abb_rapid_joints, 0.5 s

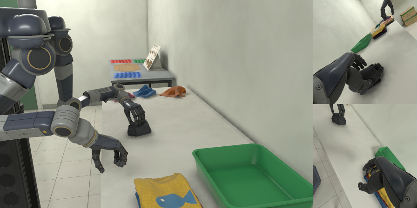R joints -29 -43 58 125 68 -69 -51, 280 -282 917, 8 5 -100, 85 53 9, 41, tips 15 19 124, 21 75 125, 4 75 125, -12 76 122, -27 78 110. L joints 48 9 -12 79 66 -99 -96, 412 225 851, 20 -42 -89, -38 80 -46, 45, tips 15 -17 124, 21 -78 125, 4 -76 126, -13 -76 121, -28 -77 109. Torso joints 650. Base. Camera 300 -1071 1377, 17 94 -31, 98 -18 -1
T_ROB_R: MoveAbsJ [-29.4,-43.3,58.1,125.3,67.8,-68.6,-50.9], vmax, fine, tool0;
T_ROB_R: g_MoveTo 41.2;
T_ROB_R: Set_thumb [15.0,18.9,124.4];
T_ROB_R: Set_index [21.0,75.3,125.2];
T_ROB_R: Set_middle [4.4,75.0,124.9];
T_ROB_R: Set_ring [-12.5,75.6,121.9];
T_ROB_R: Set_little [-27.3,77.5,109.6];
T_ROB_L: MoveAbsJ [47.7,9.3,-12.4,79.4,65.8,-98.6,-96.1], vmax, fine, tool0;
T_ROB_L: g_MoveTo 45.5;
T_ROB_L: Set_thumb [14.9,-16.7,124.2];
T_ROB_L: Set_index [21.1,-78.2,124.9];
T_ROB_L: Set_middle [4.2,-76.2,125.5];
T_ROB_L: Set_ring [-12.5,-76.1,121.4];
T_ROB_L: Set_little [-27.7,-77.1,109.5];
Set_torso [650.3];
Set_base [0.0,0.0,0.0];

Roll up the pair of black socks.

T_ROB_R: g_MoveTo 41.8;
T_ROB_R: Set_thumb [15.1,18.9,124.3];
T_ROB_R: Set_middle [4.4,75.1,124.9];
T_ROB_R: Set_ring [-12.5,75.5,121.9];
T_ROB_R: Set_little [-27.2,77.4,109.6];
T_ROB_L: MoveAbsJ [46.4,9.1,-14.2,86.1,56.7,-98.1,-90.0], vmax, fine, tool0;
T_ROB_L: g_MoveTo 43.6;
T_ROB_L: Set_thumb [14.8,-17.2,124.2];
T_ROB_L: Set_index [20.9,-76.0,124.8];
T_ROB_L: Set_middle [4.2,-76.4,125.5];
T_ROB_L: Set_ring [-12.4,-76.3,121.2];
T_ROB_L: Set_little [-27.0,-79.1,109.2];
Set_base [-0.1,0.0,0.0];
